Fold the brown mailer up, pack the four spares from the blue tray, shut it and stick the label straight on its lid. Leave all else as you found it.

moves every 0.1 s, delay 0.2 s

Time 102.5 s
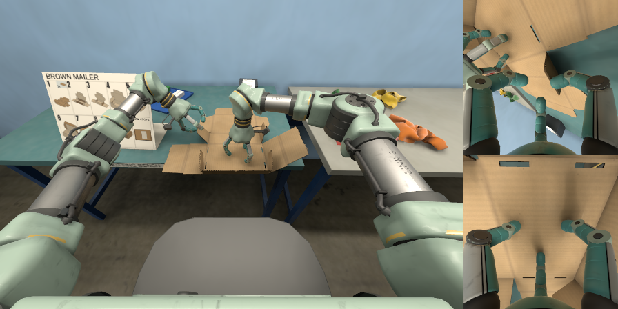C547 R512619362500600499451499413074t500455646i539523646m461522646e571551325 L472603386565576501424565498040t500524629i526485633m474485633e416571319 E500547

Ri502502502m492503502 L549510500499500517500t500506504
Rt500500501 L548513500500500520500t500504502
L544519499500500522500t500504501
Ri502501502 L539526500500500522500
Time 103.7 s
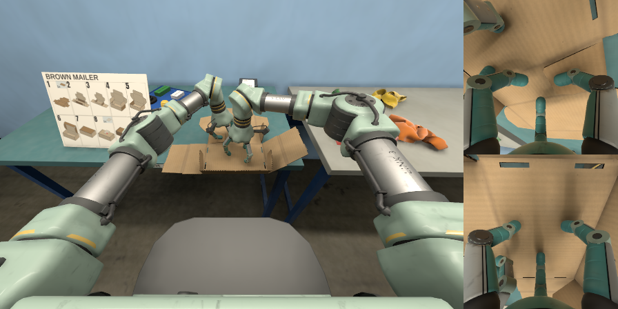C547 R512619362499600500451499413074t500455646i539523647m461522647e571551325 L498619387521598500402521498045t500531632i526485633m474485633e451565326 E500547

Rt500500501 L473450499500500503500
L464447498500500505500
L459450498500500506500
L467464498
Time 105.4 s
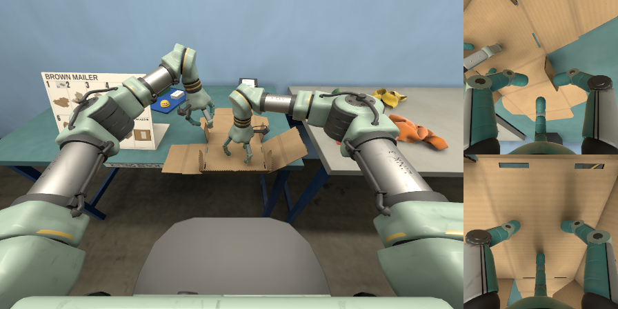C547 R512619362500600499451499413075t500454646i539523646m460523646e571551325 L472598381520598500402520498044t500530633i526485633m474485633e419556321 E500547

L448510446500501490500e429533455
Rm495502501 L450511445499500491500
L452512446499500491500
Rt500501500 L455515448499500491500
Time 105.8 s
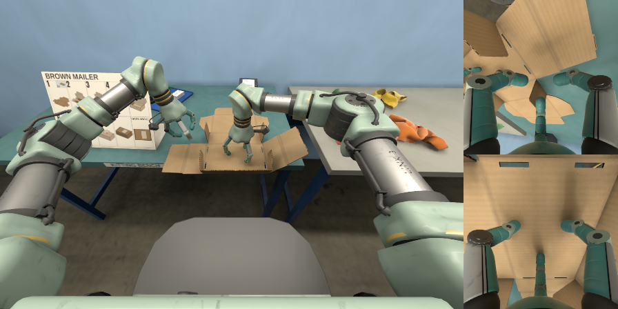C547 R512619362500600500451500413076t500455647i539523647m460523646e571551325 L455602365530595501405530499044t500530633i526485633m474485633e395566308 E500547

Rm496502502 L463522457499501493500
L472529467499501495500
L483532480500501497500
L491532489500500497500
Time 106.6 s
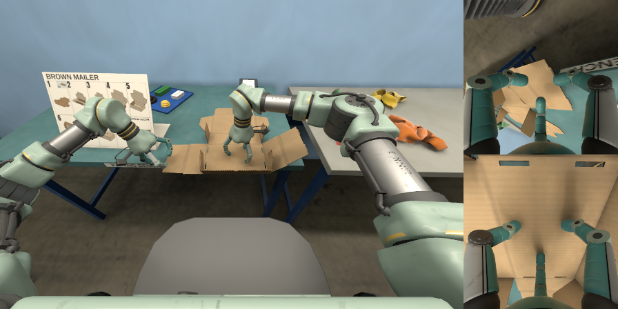C547 R512619362499600499451499413075t500455647i540522647m460522647e571552325 L438618347544590500410544500044t500530633i526485633m474485633e378579287 E500547

Rt500499500i501501501 L516512500500500488500
L522503500500500491500
L522490500500500493500
L518478500500500495500
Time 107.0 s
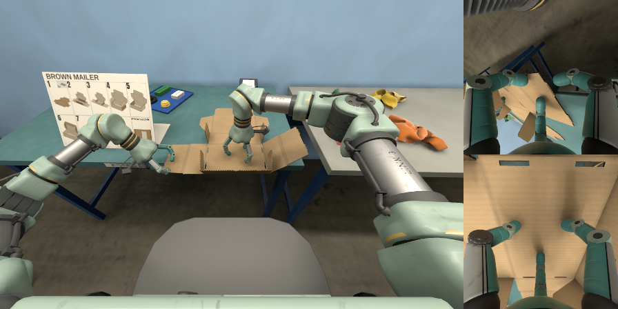C547 R512619362499600500451499413075t500455647i540522647m461522647e571552325 L441624347556583500417556500044t500530633i526485633m474485633e378585284 E500547

L516464500500499496500
Ri500501501 L518454500500500497500
L528446500500500498500
Rt500499499m497502500 L539443500500500500500t500500499
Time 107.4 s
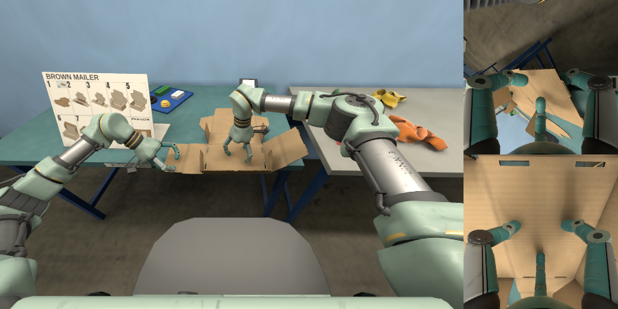C547 R512619362499600499451499413075t500455647i540522647m460522647e571552325 L447617347561580500420561499044t500530633i526485633m474485633e379584286 E500547

L547445500500500504500
L550450500500500510500t500499499
Rt500501500 L555458499500500515500
Rt500501501 L559466499500500519500t500498500
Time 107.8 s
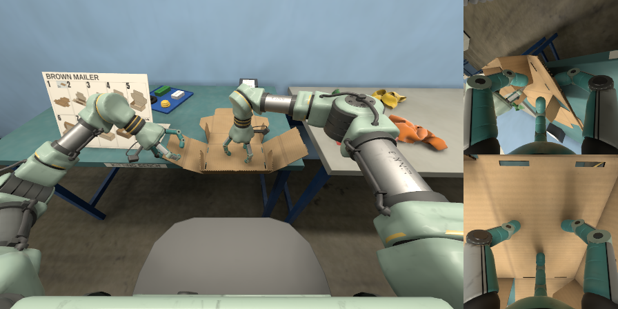C547 R512619362500600499451499413076t500454646i540522646m460523646e571552325 L458601347560580500420560499045t500531633i526485633m474485633e385578296 E500547

Ri499501502m498502502 L563476499500500521500
L561485500500500521500
L549491500500500517500t500498499
Ri499501501 L532494500500500512500
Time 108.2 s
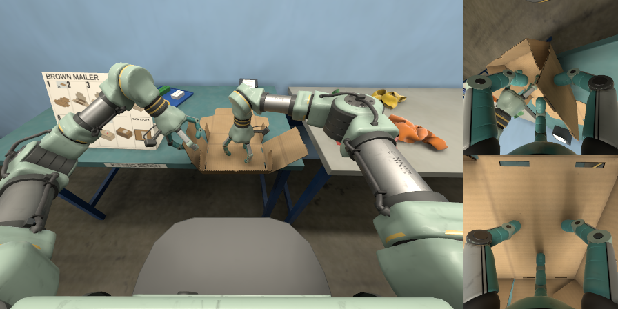C547 R512619362500600499451499413075t500455647i540523647m460523646e571551325 L475591347543590500410543499044t500531633i526485633m474485633e401566312 E500547

Rm499501501 L514488500500500508500
L500480500500500506500
L486469500500500506500
L477464499500500506500
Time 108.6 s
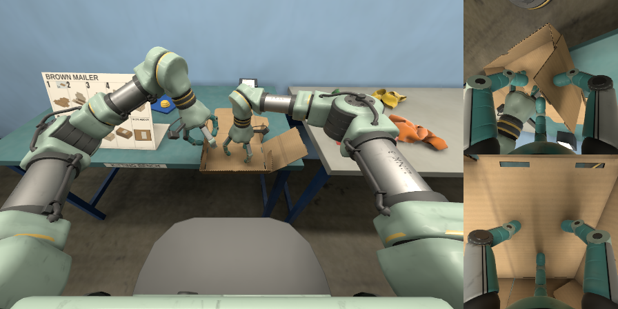C547 R512619362499600499451499413075t500455647i539523647m460523647e571551325 L485588347530595500405530499044t500530632i526485633m474485633e409558318 E500547

Rm500501501 L479470499
Ri499500501 L486482499
Lt500501500
hold
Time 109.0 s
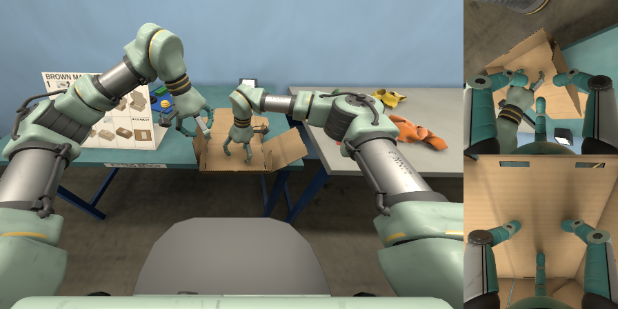C547 R512619362499600500451499413075t500455647i539523647m460523647e571551325 L479579347525597500403525499043t500529632i526485633m474485633e407549317 E500547

Lt500501501
Rm501501501
hold
Ri498500501
Rm501501500 L501500500
Rt500499499 L502500501
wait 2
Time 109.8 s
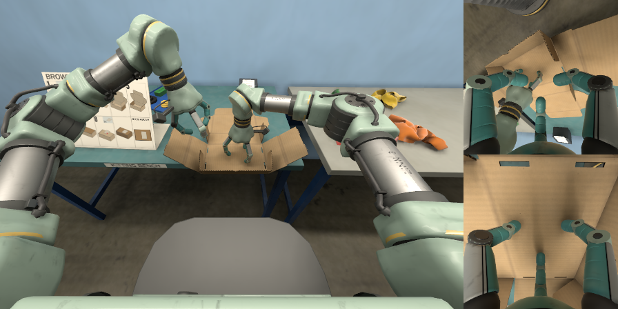C547 R512619362500600499451499413075t500455647i540523647m460523647e571551325 L478578347525597500403525499044t500530633i526485633m474485633e407549316 E500547

Rt500501500m502501501
Rt500501501
hold
Ri497501501m502500501
L500504510501500502500
L499513530503500506500
Rm503500501 L498521549504499509500
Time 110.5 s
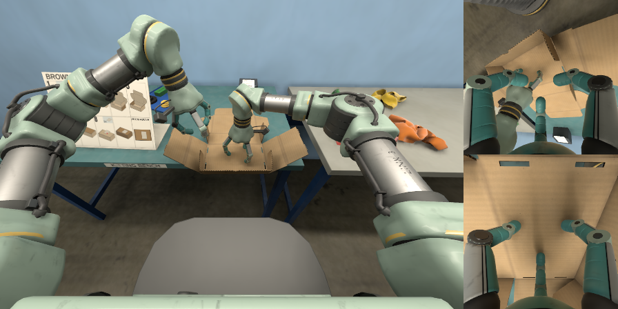C547 R512619362500600499451499413075t500455647i540523647m460523647e571551325 L478578347524597500403524499044t500530633i526485633m474485633e408549317 E500547

L498527561505499511500
L498529565505499512500
L497530567506499513500
L497533562506499512500
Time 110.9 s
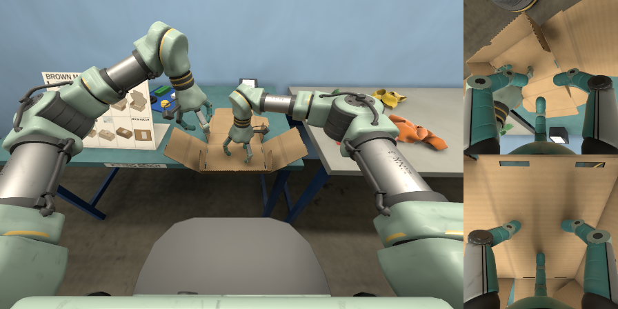C547 R512619362499600500451499413075t500455647i540523647m460523647e571551325 L477585362516599503401516499044t500530633i526485633m474485633e416547320 E500547

Ri496500501 L497538554505499511500
L498542541504500508500
Rt500499500 L498543527503500506500
Rm504500500 L499540515
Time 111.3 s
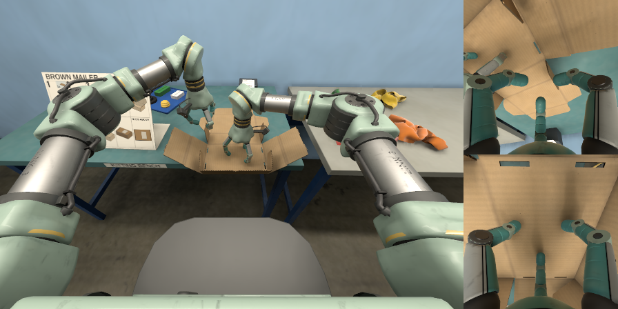C547 R511619362499600500451499413075t500455647i540523647m460523647e571551325 L476596380504600508400504499044t500530633i526485633m474485633e429548324 E500547

L500534507
L500526502
L500515500501500500500
Rt500499499
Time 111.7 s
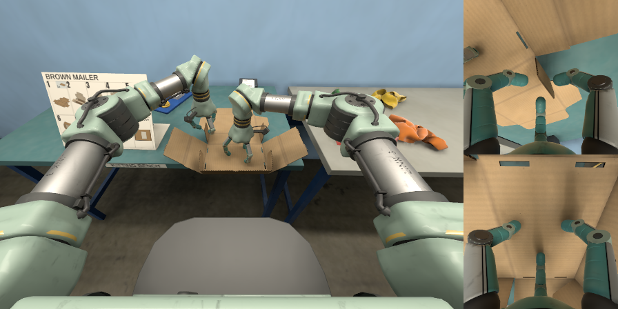C547 R511619362499600499451499413075t500455647i540523647m460523647e571551325 L476608386500600509400500499044t500530633i526485633m474485633e432555325 E500547

hold
Ri495500501
Rt500501501m505500501
Rt500501501
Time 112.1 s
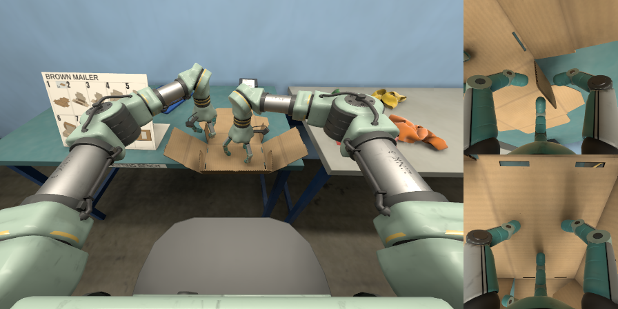C547 R511619362499600499451499413075t500455646i540523647m460523647e571551325 L476611386500599510400500499044t500530633i526485633m474485633e432556325 E500547

Lt500494500i496503500m505503500
Rm505499500
Lt500494500i496503500
Lt500496500i496502500m505503500
Lt500497500i496502500m505503500
Lt500497500i496502500
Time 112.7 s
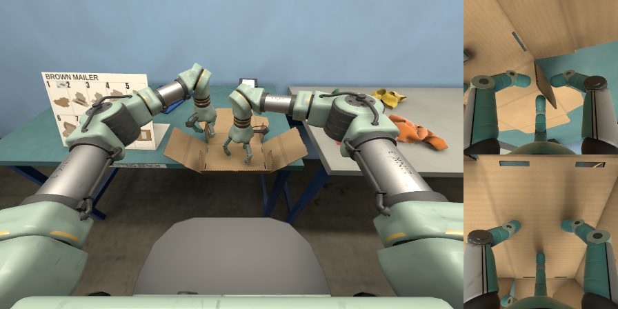C547 R511619362499600499451499413075t500455647i540523647m460523647e571551325 L476611386500599510400500499033t500524633i522488633m479487633e432556325 E500547

Ri494500501m506499500 Lt500497500i496502500m505503500
Lt500497500i496502500m505503500
Ri494500500 Lt500496500i496502500m505503500
Lt500496500i496503500m505503500
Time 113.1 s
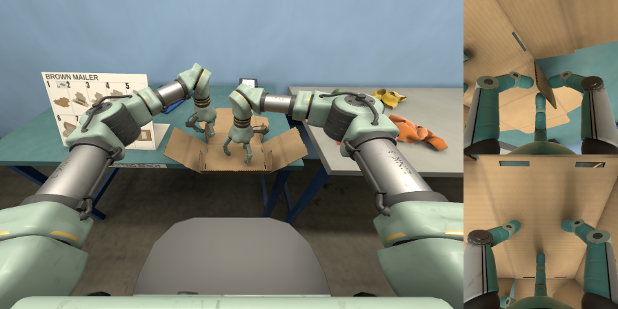C547 R511619362500600499451499413075t500455647i540523647m460523647e571551325 L476611386500599510400500499023t500520633i517490633m484491633e432556325 E500547

Lt500496500i496503500m505503500
Lt500495500i496503500m505503500
Lt500495500i495502500m505503500
Ri493500501 Lt500495500i495502500m505503500
